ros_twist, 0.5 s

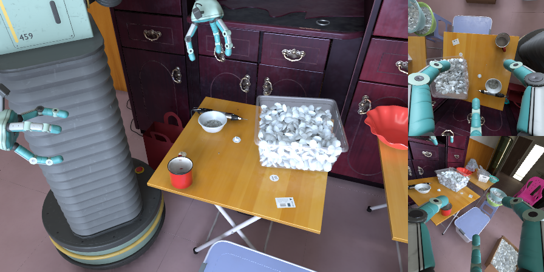R 434 -21 946, 24 93 -29, 94 -30 -18, 108, tips 0 -64 147, 53 31 147, -53 31 147. L 282 451 984, 35 0 -94, -16 -99 -6, 107, tips 0 64 147, 52 -30 147, -52 -30 147. Camera 1108 68 1410, -71 29 -64, 41 91 -3

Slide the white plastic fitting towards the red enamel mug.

right_twist: {linear: {x: -0.096, y: 0.042, z: -0.043}, angular: {x: -0.05, y: -0.24, z: 0.62}}
right_gripper: {position: 0.071}
right_thumb: {thumb_x: 0.000, thumb_y: 0.026, thumb_z: 0.000}
right_index: {index_x: -0.031, index_y: -0.019, index_z: 0.000}
right_middle: {middle_x: 0.031, middle_y: -0.019, middle_z: 0.000}
left_twist: {linear: {x: -0.100, y: 0.127, z: -0.152}, angular: {x: 0.26, y: 0.07, z: -0.20}}
left_gripper: {position: 0.071}
left_thumb: {thumb_x: 0.000, thumb_y: -0.026, thumb_z: 0.000}
left_index: {index_x: -0.030, index_y: 0.019, index_z: 0.000}
left_middle: {middle_x: 0.031, middle_y: 0.019, middle_z: 0.000}
